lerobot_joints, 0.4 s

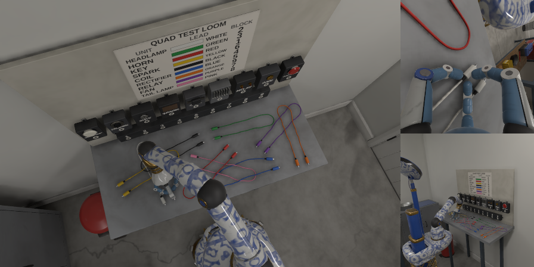R joints -13 55 23 67 -4 98 -95, 431 223 9, -64 -12 -76, -52 79 32, 18, tips 0 -17 132, 15 9 132, -14 9 132. Torso joints 478. Base. Camera 264 144 1225, 30 -10 -95, -32 -95 0
{"j1.pos": -13.0, "j2.pos": 54.8, "j3.pos": 23.2, "j4.pos": 67.5, "j5.pos": -4.1, "j6.pos": 98.3, "j7.pos": -95.5, "grip.pos": 13, "thumb_x.pos": 0.0, "thumb_y.pos": -17.3, "thumb_z.pos": 132.0, "index_x.pos": 14.9, "index_y.pos": 8.7, "index_z.pos": 132.3, "middle_x.pos": -14.4, "middle_y.pos": 9.2, "middle_z.pos": 132.1, "t1.pos": 478.0, "forward.pos": 0.0, "left.pos": 0.0, "turn_left.pos": 0.0}

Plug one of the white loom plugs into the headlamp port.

{"j1.pos": -13.2, "j2.pos": 55.9, "j3.pos": 23.0, "j4.pos": 67.3, "j5.pos": -4.5, "j6.pos": 97.4, "j7.pos": -95.6, "grip.pos": 14, "thumb_x.pos": 0.0, "thumb_y.pos": -17.7, "thumb_z.pos": 132.2, "index_x.pos": 15.1, "index_y.pos": 9.0, "index_z.pos": 132.2, "middle_x.pos": -15.1, "middle_y.pos": 9.0, "middle_z.pos": 132.2, "t1.pos": 477.6, "forward.pos": 0.0, "left.pos": 0.0, "turn_left.pos": 0.0}
